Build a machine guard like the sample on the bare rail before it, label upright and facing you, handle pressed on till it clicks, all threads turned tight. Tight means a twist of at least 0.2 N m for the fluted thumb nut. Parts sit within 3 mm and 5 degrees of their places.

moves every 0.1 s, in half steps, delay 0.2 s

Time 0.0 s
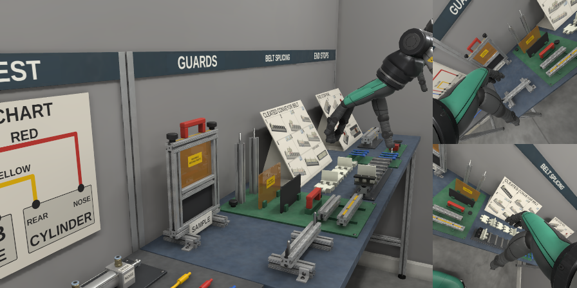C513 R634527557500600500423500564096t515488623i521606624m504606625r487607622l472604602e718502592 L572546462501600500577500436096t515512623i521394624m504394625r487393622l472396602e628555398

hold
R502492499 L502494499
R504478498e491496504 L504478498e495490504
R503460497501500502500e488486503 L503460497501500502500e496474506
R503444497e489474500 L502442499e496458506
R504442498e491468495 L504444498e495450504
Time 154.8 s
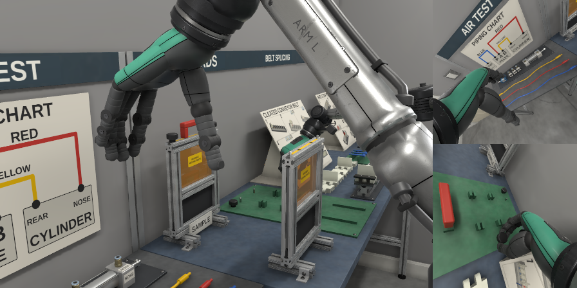C513 R558598577500600501404500472018t515528624i523563626m507559625r490540562l479540556e639535529 L483526356501600500586499448096t515512623i521394624m504394625r487393622l472396602e546537303

R499404492500460500500t501511498m499495498l500500498
R497410482498458499500i499494498r500501497l500500498
R492422468498458499500l500501498
R491434454500458497500t501511497r500501498
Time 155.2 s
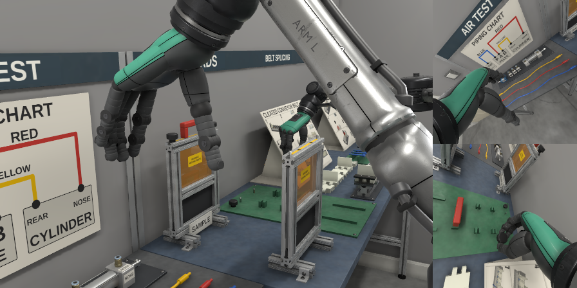C513 R558579576499600501415500447018t515528624i524563625m506559625r490540559l479540553e631528529 L483526356501600500586499448096t515512623i521394624m504394625r487393622l472396602e546537303

R489448437501460498500r500501499l500501499
R486460422500460500500
R484470411498460499500
R481474405498458499500r499501499l500500499e507486501
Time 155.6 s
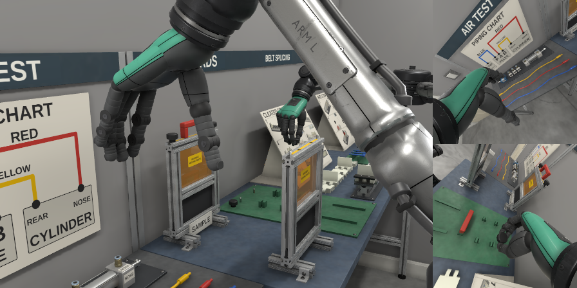C513 R555567565500600502434501425017t515528624i524563625m506559625r490542557l478542552e626524527 L483526356501600500586499448096t515512623i521394624m504394625r487393622l472396602e546537303

R479476404498458499500e501486498
R481476403498460499500e496490499
R481476403498460499500e490492497
R481476403500460500500e483488496
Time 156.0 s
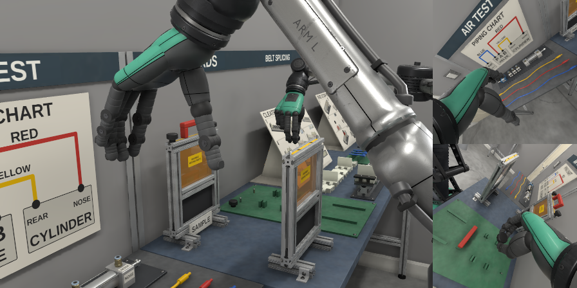C513 R552562547500600501458501409017t515528624i524563625m506559625r490542556l478542551e629521528 L483526356501600500586499448096t515512623i521394624m504394625r487393622l472396602e546537303

R482476404499458502500e479488494
R481476403497460500500
R482474404498460499500
R481478403498460499500
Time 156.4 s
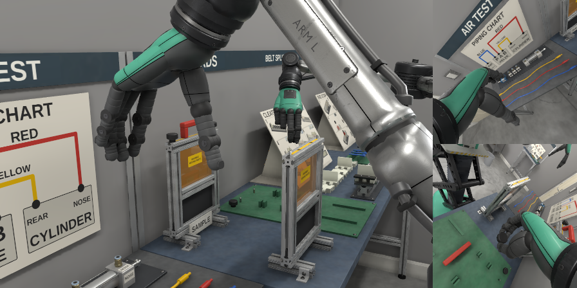C513 R548557527499600501485501401017t515528624i524563625m506559625r490542556l478542551e626519527 L483526356501600500586499448096t515512623i521394624m504394625r487393622l472396602e546537303

R482476404500458500500e457484483
R481476405498460499500
R481474405498460499500
R479476404498460499500
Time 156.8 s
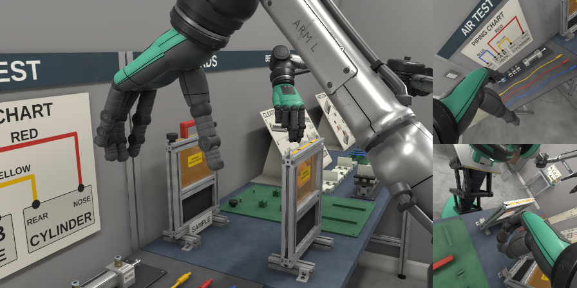C513 R544552508499600501514501401017t515528624i524563625m506559625r490542556l478542551e619517524 L483526356501600500586499448096t515512623i521394624m504394625r487393622l472396602e546537303

R482476404500458500500e442484467
R481476405500460500500e442480461
R481476405500460500500e443482457
R481476405498460499500e439486451
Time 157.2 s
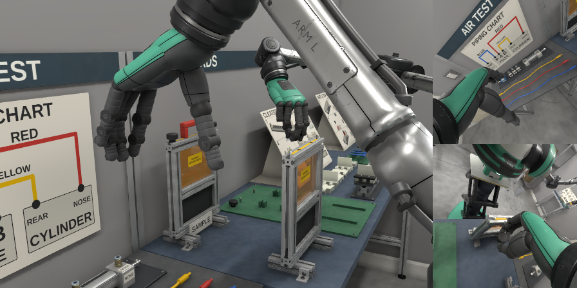C513 R541547489500600501541501409017t515528624i524563625m506559625r490542556l478542551e608515518 L483526356501600500586499448096t515512623i521394624m504394625r487393622l472396602e546537303

R481478405497460500500e437488444
R480474407499460502500e439486438
R480476407500460500500e441486430
R481476408500460500500e444476422
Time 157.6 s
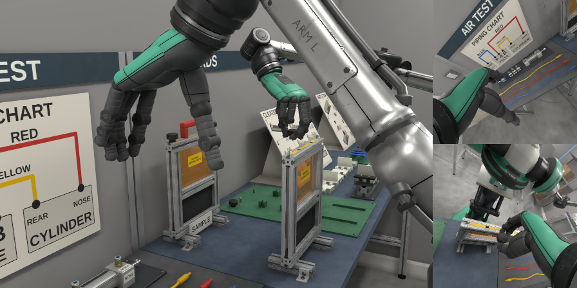C513 R537543470500600500564500423017t515528624i524563625m506559625r490542556l478542551e597511509 L483526356501600500586499448096t515512623i521394624m504394625r487393622l472396602e546537303

R484484418500462500500e457462422
R487490433500468500500e472454429
R491504454500476500500e486466448
R495518478499486502500
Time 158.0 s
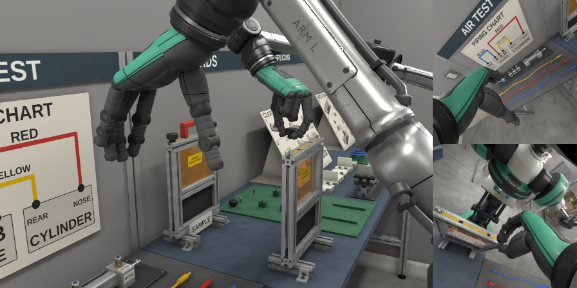C513 R533539452500600500583500444017t515528624i524563625m506559625r490542556l478542551e586506494 L483526356501600500586499448096t515512623i521394624m504394625r487393622l472396602e546537303

R499524494499492502500t500511497r500501500
R500514503
hold
hold
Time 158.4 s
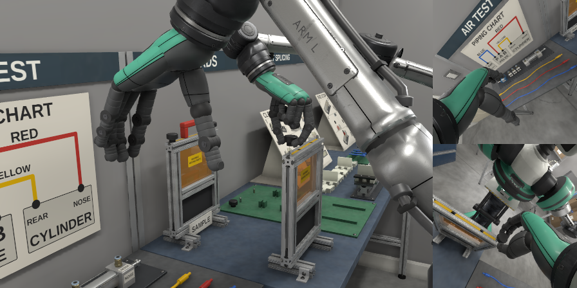C513 R532542448500600500588500452017t515528624i524563625m506559625r490543556l478542551e584503487 L483526356501600500586499448096t515512623i521394624m504394625r487393622l472396602e546537303

hold
R501504496
R499510494
R499514494
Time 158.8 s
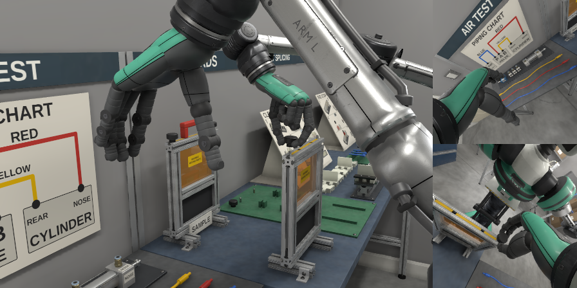C513 R532542448499600500588500452017t514528624i524563625m506559625r490543556l478542551e584503487 L483526356501600500586499448096t515512623i521394624m504394625r487393622l472396602e546537303

R500512497
R500510500
R500508500
R500506500
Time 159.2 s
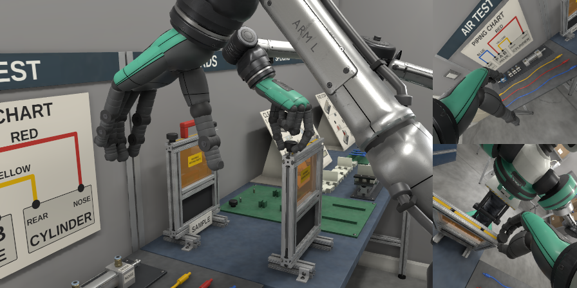C513 R532545447499600500588500452017t514528624i524563625m506559625r490543556l478542551e583504487 L483526356501600500586499448096t515512623i521394624m504394625r487393622l472396602e546537303

hold
hold
R500502500500520500500
R500502500500544500500e521492532
R502502501500576500500
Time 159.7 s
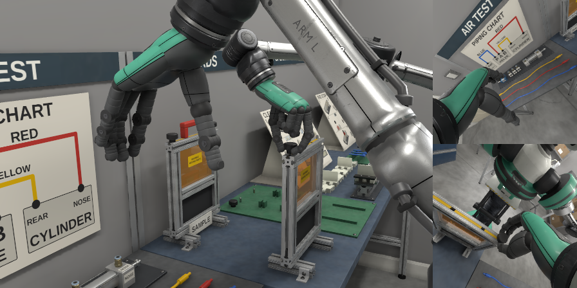C513 R532546447499600500588500452017t514528624i524563625m506559625r490543556l478542551e583505488 L483526356501600500586499448096t515512623i521394624m504394625r487393622l472396602e546537303

R502502501500600500500e555506582
R502502501500616500500e566518594
R502500501499620502500t503511497
R502500501499622502500
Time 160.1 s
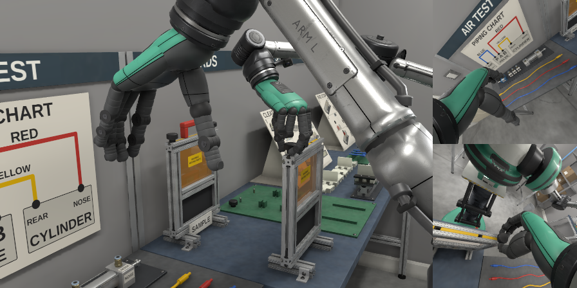C513 R532546447499600501558501418017t513528624i524562625m506559625r490543556l478542551e589504498 L483526356501600500586499448096t515512623i521394624m504394625r487393622l472396602e546537303

R502502501499622502500e593462557
R501502498499622502500e589436530
R501500498499620502500
R501500498497614503500t504511498e572402478
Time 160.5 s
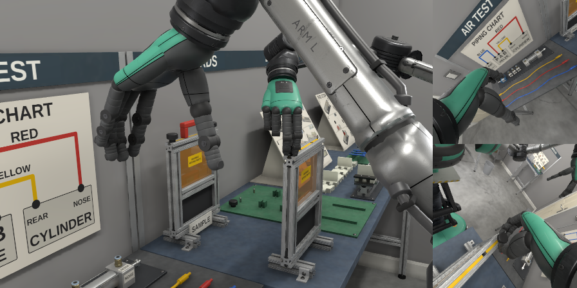C513 R532546447500600501479501402017t513528624i524562625m506559625r490543556l478542551e605502512 L483526357501600500586499448096t515512623i521394624m504394625r487393622l472396602e546537303

R501502498499608502500
R501502498500606503500e545376408
R501502498502606501500
R500500500502608501500
